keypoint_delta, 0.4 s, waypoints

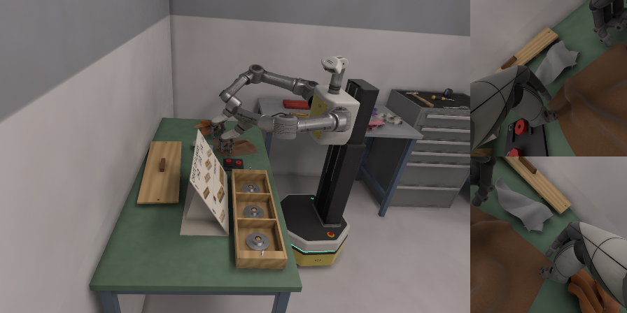R -55 836 1651, 0 100 0, -94 0 -35, 13, tips 15 30 134, 17 71 135, 7 47 81, -11 43 71. L 5 835 1471, 0 100 0, 99 0 15, 13, tips 15 -29 134, 16 -71 135, 7 -47 81, -11 -43 71. Base. Camera 866, 4 51 86, 100 -7 0

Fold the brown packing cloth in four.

R501508497505500502497500498t500500500i500500500m500500500r500500501 L499509501505499502496499500t500500500i500500500m500500500r500500501 B500500500
